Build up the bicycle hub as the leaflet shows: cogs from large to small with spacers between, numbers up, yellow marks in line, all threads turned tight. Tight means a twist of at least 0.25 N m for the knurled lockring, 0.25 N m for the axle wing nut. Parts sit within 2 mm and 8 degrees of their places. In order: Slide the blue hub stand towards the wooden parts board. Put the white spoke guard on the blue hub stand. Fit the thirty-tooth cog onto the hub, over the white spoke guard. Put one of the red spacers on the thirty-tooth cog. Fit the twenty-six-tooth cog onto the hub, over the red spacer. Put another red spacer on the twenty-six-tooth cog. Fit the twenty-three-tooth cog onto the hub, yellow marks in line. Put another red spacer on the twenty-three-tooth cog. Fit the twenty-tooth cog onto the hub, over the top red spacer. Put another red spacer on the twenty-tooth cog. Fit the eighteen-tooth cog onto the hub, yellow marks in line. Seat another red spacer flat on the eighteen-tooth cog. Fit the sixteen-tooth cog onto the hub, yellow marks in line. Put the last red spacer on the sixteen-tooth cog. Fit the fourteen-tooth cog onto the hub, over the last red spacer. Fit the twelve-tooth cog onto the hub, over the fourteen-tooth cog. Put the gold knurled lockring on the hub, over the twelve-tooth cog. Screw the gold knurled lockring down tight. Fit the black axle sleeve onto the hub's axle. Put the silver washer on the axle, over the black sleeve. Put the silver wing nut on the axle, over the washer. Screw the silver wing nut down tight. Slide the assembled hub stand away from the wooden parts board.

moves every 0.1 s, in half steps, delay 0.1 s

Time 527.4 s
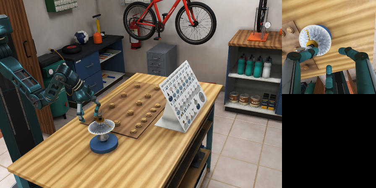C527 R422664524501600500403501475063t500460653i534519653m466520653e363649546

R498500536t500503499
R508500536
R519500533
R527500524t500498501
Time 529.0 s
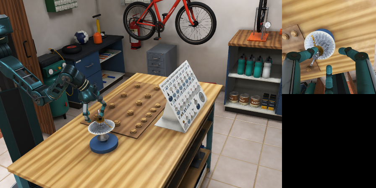C527 R429664523500600500403500474065t500456653i534519653m466520653e366644546

R465500506t500505499
R468500517t500506499
R476500527t500506499
R486500533t500505499
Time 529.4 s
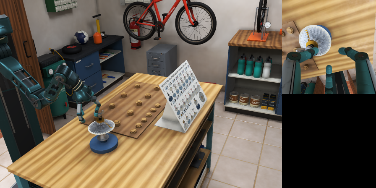C527 R422664524501600500403501475063t500459653i534519653m466520653e363649546

R498500536
R508500536
R517500532
R526500525t500499500
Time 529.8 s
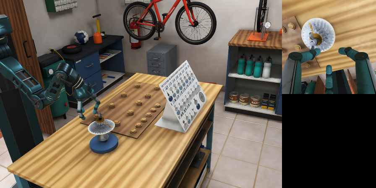C527 R422664531500600500403500475060t500464652i534519653m466520653e362651550

R532500515t500497501
R536502505t500496501
R535502494t500495501
R532500483t500495501
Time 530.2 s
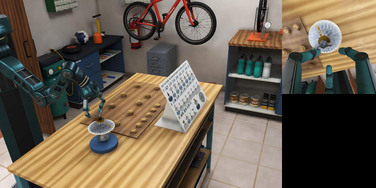C527 R429664534500600500403500474060t500464652i534519653m466520653e366649552

R522500472t500495501
R514500467t500496501
R504500463t500496500
R492500464t500498500
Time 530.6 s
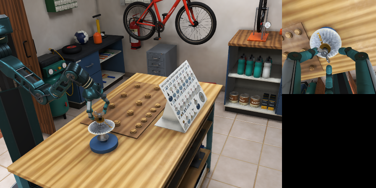C527 R433664528500600500403500474063t500459653i534519653m466520653e368645549

R483500468
R476500476t500502500
R468500485
R464500495t500504500
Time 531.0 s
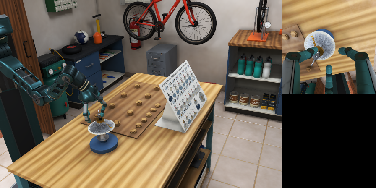C527 R430664523500600500403500474065t500456653i534519653m466520653e366644546

R465500506t500505499
R468500515t500506499
R481500512t500506499
Rt500506499
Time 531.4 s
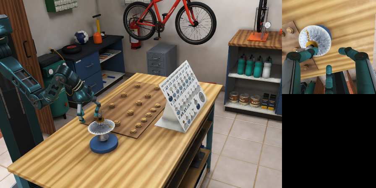C527 R423665524501600500403500475063t500459653i534519653m466520653e363649546

hold
hold
R494500516
R490500529
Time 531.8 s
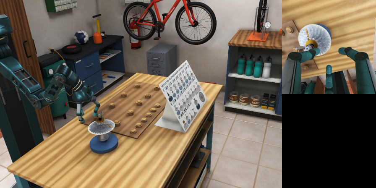C527 R423665524500600500403500475061t500462652i534519653m466520653e362649546

R495500536t500501500
R505500537t500499500
R516500533
R526500525
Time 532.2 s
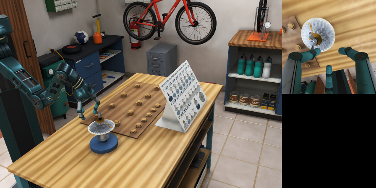C527 R422665531500600500403500475060t500464652i534519653m466520653e362652550

R533500514t500497501
R534502504t500496501
R534500492t500495501
R530500484t500495501
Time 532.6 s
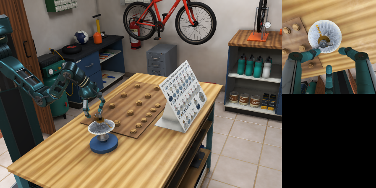C527 R428665534500600500403500475060t500464652i534520653m466520653e365649552

R525500474t500495501
R515500468
R504500463t500497500
R492500464
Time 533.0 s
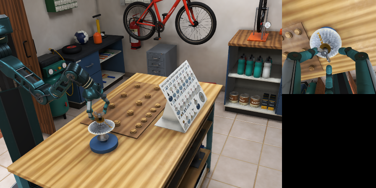C527 R433665529500600500403500474063t500459653i534519653m466520653e368645549

R483500468
R476500476t500501500
R469500483t500503500
R466502493t500504500
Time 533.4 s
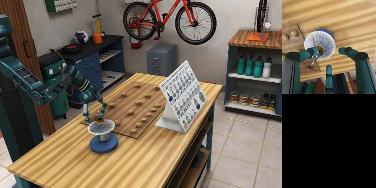C527 R430665523500600500403500474065t500456653i534520653m466520653e366645546

R466502505t500506499
R468500515t500506499
R479500511t500506499
R492500503t500506499
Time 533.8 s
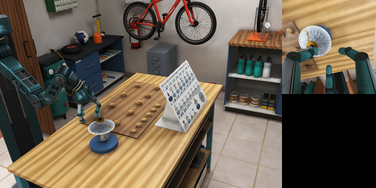C527 R423665524501600500403500475064t500459653i534519653m466520653e363649546

R498500493
R499498486t500504499
R501498477t500501500
R508500473t500498501
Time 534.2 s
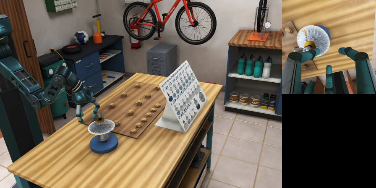C527 R422665522500600500403500475060t500463652i534520653m466520653e362649545

R526500480t500497501
R543500490
R550500507
R548498518
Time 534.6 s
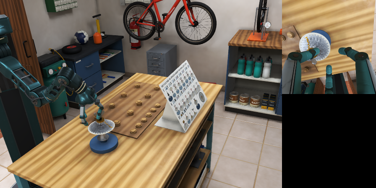C527 R429665518500600500403500475062t500461653i534520653m466520653e365644543

R539498532
R529500539
R517500547
R505500545
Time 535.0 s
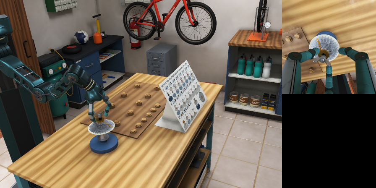C527 R437665525500600500403500474062t500461653i534519653m466520653e369641547

R500500530
hold
hold
hold
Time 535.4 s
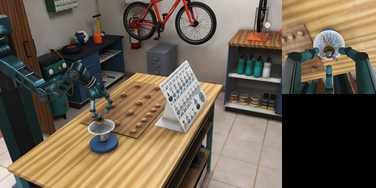C527 R437665531500600500403500474062t500461653i534520653m466520653e370643550

R499500499
R500500500500494500500
R500500500500462500500
R500498500500428500500
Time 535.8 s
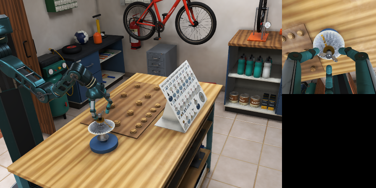C527 R437665531500600500405500469062t500461653i534519653m466520653e370643550

R499500499500412500500
R500500500500416500500
R500504500503448500500
R500508500503482500500
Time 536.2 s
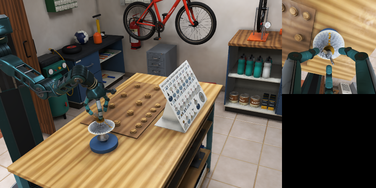C527 R437665530500600500438500421062t500461653i534520653m466520653e372635546

R500508500500498500500
hold
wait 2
Rt500506500i495497500m505497500
R500500500500504500500
